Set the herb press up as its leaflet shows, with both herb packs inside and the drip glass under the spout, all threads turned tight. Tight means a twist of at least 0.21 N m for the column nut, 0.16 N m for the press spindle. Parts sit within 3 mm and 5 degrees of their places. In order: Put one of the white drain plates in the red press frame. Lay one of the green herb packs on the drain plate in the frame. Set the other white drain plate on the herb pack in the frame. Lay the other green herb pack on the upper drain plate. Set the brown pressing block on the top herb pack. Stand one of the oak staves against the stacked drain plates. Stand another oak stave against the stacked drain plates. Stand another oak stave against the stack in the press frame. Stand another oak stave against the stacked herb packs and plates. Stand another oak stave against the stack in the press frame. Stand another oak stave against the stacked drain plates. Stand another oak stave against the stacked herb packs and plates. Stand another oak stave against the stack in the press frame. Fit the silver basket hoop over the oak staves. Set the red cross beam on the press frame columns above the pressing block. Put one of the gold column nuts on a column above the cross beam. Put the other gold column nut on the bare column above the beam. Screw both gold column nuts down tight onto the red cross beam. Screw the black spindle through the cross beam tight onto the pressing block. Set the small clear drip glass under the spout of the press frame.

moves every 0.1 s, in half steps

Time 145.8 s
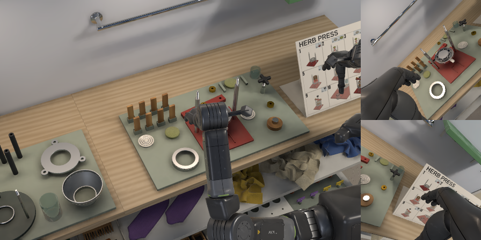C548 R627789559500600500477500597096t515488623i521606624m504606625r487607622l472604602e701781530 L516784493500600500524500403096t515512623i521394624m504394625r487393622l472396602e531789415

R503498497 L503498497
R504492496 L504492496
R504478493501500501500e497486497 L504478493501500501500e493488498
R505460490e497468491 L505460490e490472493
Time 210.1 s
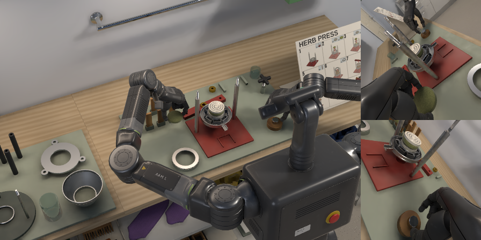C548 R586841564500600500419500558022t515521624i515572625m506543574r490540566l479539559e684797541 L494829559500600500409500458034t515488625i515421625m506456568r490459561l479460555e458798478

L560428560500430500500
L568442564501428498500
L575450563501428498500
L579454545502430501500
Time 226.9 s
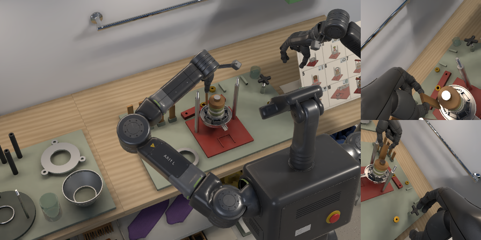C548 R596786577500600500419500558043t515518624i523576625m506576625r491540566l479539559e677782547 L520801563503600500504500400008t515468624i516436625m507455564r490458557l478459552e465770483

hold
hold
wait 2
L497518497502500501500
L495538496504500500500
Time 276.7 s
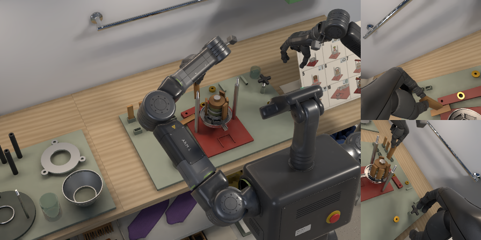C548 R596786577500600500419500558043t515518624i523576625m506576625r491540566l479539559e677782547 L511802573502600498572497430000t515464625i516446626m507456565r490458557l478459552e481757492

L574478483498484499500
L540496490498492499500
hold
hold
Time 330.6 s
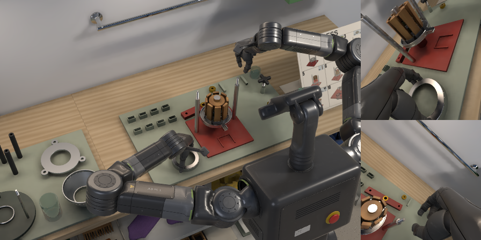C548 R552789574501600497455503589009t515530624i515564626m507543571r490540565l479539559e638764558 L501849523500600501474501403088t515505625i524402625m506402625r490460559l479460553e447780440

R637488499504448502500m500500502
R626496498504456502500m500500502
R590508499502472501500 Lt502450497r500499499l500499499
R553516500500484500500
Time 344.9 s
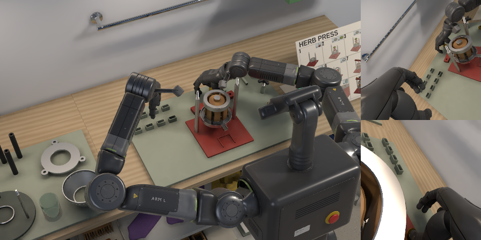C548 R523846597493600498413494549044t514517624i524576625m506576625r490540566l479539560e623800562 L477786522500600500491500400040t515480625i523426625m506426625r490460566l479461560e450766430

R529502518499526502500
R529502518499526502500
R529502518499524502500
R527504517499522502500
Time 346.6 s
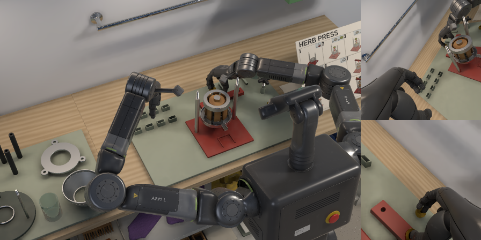C548 R533845603489599499435494575043t513517624i524576625m506576625r490540566l479539560e631798562 L477785523500600500491500400040t515480625i523425625m506426625r490460566l479461560e450765430

R514482489490514502500
R522484481485524504500t499500500
R527492475480528506500t503500500
R526498477479528503500t504500500
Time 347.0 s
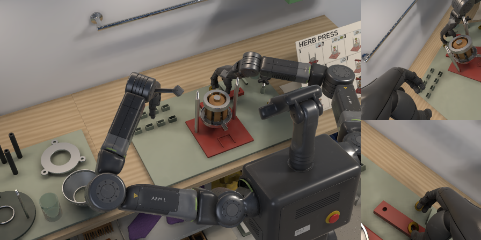C548 R536842600486599492446500584043t511518624i524576625m506576625r490540566l479539560e633797562 L477786522500600500491500400040t515480625i523425625m506426625r490460566l479461560e450765430

R519502482483520503500
R510500492
hold
hold
hold
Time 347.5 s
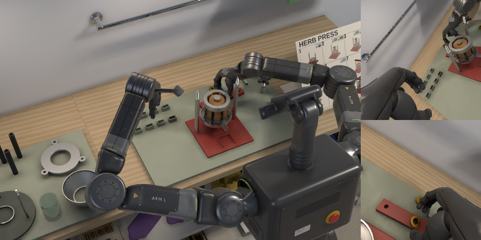C548 R539843598484598486453505588043t515518624i524576625m506576625r490540566l479539560e635798562 L477786522500600500491500400040t515480625i523425625m506426625r490460566l479461560e450765429

R503514499t500505500i500495500m500496500
R504530500
R504536500m500496500
R504528502t500503500i500495500m500496500
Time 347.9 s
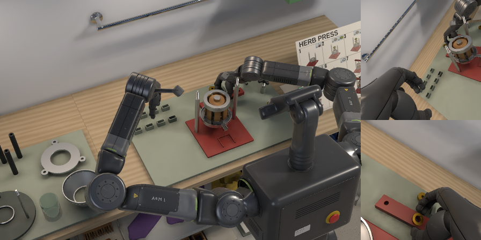C548 R539848598484598486453505588034t515522624i524571625m506572625r490540566l479539560e635800562 L477786522500600500491500400040t515480625i523425625m506426625r490460566l479461560e450765429

Rt500503500m500496500
R503504499t500503500i500495500m500496500
Rt500499500i500495500m500496500
Ri500498500m500496500
Ri500501500m500495500
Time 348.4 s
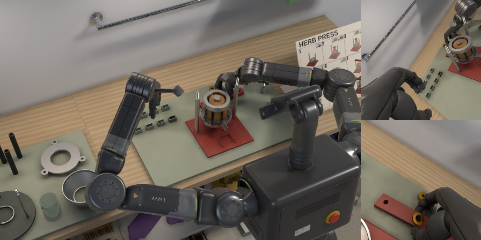C548 R539849598484598486453505588029t515523624i524566626m507567625r490540566l479539560e635801562 L477786522500600500491500400040t515480625i523425625m506426625r490460566l479461560e450765429

R502500496
Rt501504499i500497499m500499499
Rt501512498i499492498m499496498r500500497l500500498
Rt502518496i499489498m499492497l500500497
Rt502518495i498489497m499490496r500500497
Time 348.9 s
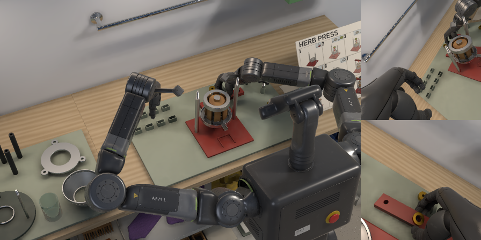C548 R539849598484598486453505588025t515525624i524566626m506566625r490540564l479539557e635801562 L477786522500600500491500400040t515480625i523425625m506426625r490460566l479461560e450765429

Rt502518496m500490497r500500497l501500497
Ri498489497r500500497
Ri499489497r500500497l501501498
R503496497t502518495r500500497l500500498
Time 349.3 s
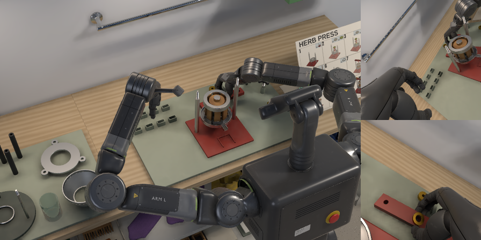C548 R539849598484598486453505588025t515526624i524565625m507566625r490540560l480539555e635801562 L477786522500600500491500400040t515480625i523425625m506426625r490460566l479461560e450765429

R503490499
R501476498r500501497l500500498
R501458498t501512497i499492498m499494498l500501498
R502430496t501514496i499491497m499493497e498462504
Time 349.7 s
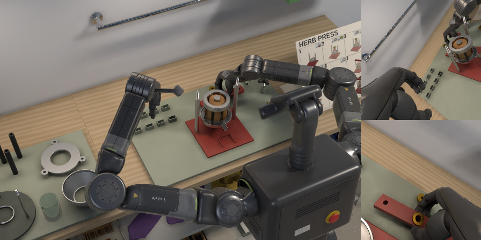C548 R539845598484598486453505588025t515525624i524565626m506566625r491541557l479540552e635800562 L477786523500600500491500400040t515480625i523425625m506426625r490460566l479461560e450765429

R502398495500502500500t501516496i499490497m499492497r499501499l500501499e496446505
R499372488t502519495i498489497m500491497l500501499e492436503
R495356478500502500500r499501499e487432500
R492352464500502500500r500501499l500501499e481428498
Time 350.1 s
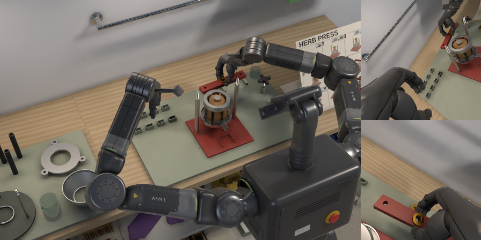C548 R538821595484598486454505589025t514525624i523565626m507565625r490542556l478541551e634788563 L477786522500600500491500400040t515480625i523425625m506426625r490460566l479461560e450766429

R490354449500504500500r500502499e478428495
R484366429e476432491
R481382408500502500500e470434489
R477406391500502500500e471440487
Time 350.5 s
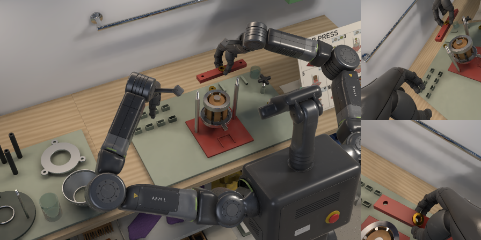C548 R535796580483598486456505590025t514525624i523565626m507565625r490543556l478542551e630775561 L477785522500600500491500400040t515480625i523425625m506426625r490460566l479461560e450765429

R475430385
R480464405
R488500440
R496518474
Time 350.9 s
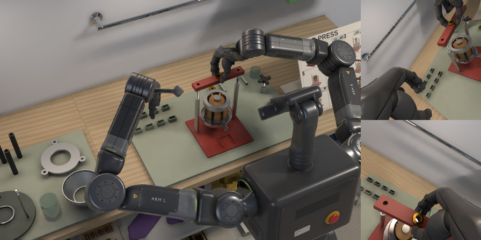C548 R531791564483598487457505590025t514525624i523565626m507565625r490543556l478542551e625768559 L477786522500600500491500400040t515480625i523425625m506426625r490460566l479461560e450765430

R501516492
R503504499
hold
hold
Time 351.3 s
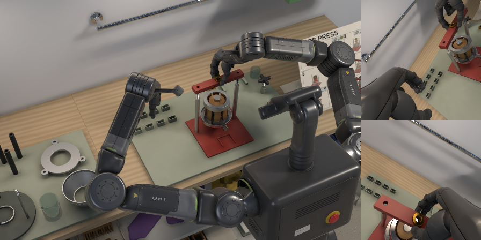C548 R531793564483598486457505590025t514525624i523565626m507565625r490543556l478542551e625769560 L477786522500600500491500400040t515480625i523425625m506426625r490460566l479461560e450765430

hold
hold
R504498500500502500500
R503500499500504500500
R502504501500506500500
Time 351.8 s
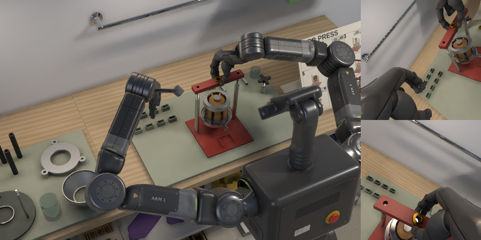C548 R531793564483598487458505591025t514525624i523565626m507565625r490543556l478542551e624769560 L477786522500600500491500400040t515480625i523425625m506426625r490460566l479461560e450765430

R500506500
R503508499
R503508499
R504510500
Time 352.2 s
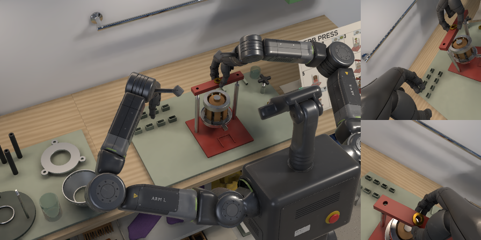C548 R530795564483598487459505591025t514525624i523565626m507565625r490543556l478542551e624770560 L477786522500600500491500400040t515480625i523425625m506426625r490460566l479461560e450765430

R503510499
R503510499
R503508499
R503510499
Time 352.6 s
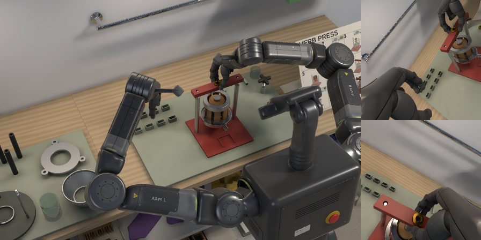C548 R530798564483598487459505591025t514525624i523565626m507565625r490543556l478542551e624771560 L477786522500600500491500400040t515480625i523425625m506426625r490460566l479461560e450765430

R503508499
R504510500
R504510500
R503510499
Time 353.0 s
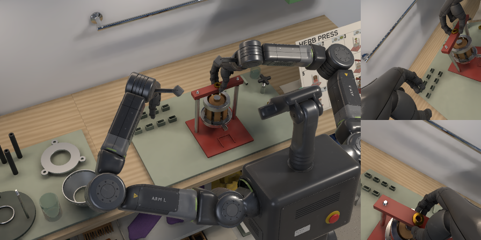C548 R530801564483598487459505591025t514525624i523565626m507565625r490543556l478542551e625773561 L477786522500600500491500400040t515480625i523425625m506426625r490460566l479461560e450765430

R503508499
R503508499
R503508499
hold
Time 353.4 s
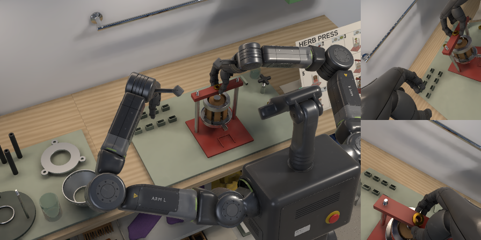C548 R530803564483598487459505591025t514525624i523565626m507565625r490543556l478542551e625774561 L477786522500600500491500400040t515480625i523425625m506426625r490460566l479461560e450765430

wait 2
R503498499t502511497i499494498m500495498
Rt500501500i500499500m500499500
Rt500499500i500501500m500501500
Rt500499500i500502500m500502500
Rt500499500i500502500m500502500
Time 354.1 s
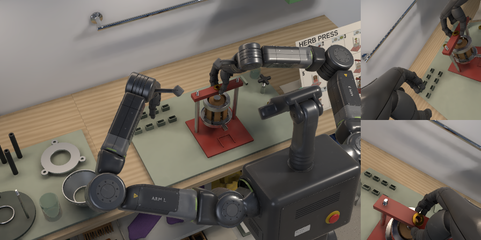C548 R530803564483598487459505591029t514522624i523566626m507567625r490543556l478542551e625774561 L477786522500600500491500400040t515480625i523425625m506426625r490460566l479461560e450765430

Rt500498500i500503500m500503500
Rt500494500i500508500m500507500r500499502l500499501
Rt501495500r500498506l501498505
Rt501498500r500499504l500499504
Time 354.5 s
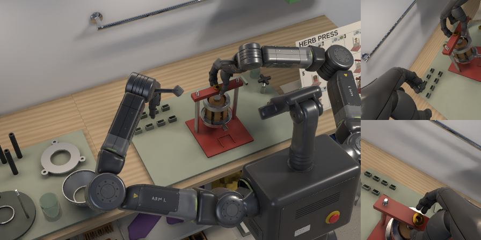C548 R530803564483598487459505591041t514518624i523574626m507574626r490542560l478540554e625774561 L477786522500600500491500400040t515480625i523425625m506426625r490460566l479461560e450765430

Rt501501500r500497504l501499506
Rr500498504
Rl501499504
Rl500500502
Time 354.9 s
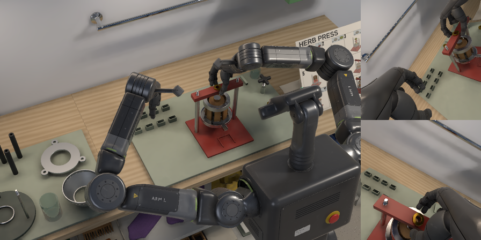C548 R530803564483598487459505591040t515519624i523575626m507574626r490540564l479539559e625774561 L477786522500600500491500400040t515480625i523425625m506426625r490460566l479461560e450765430

Rr500500502
R503496499
hold
R503482499r500501501e499486497
R503458499e498476495
R503438508502498501500e497468492
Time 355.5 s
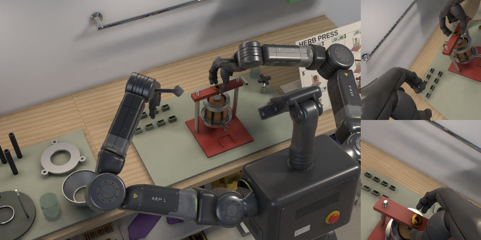C548 R530801564483598487459505591040t515519624i523575626m507574626r490540566l479539559e625772560 L477786522500600500491500400040t515480625i523425625m506426625r490460566l479461560e450766430

R503438523503496499500
R502464549503492497500
R500506581504488495500
R499548603507484494500
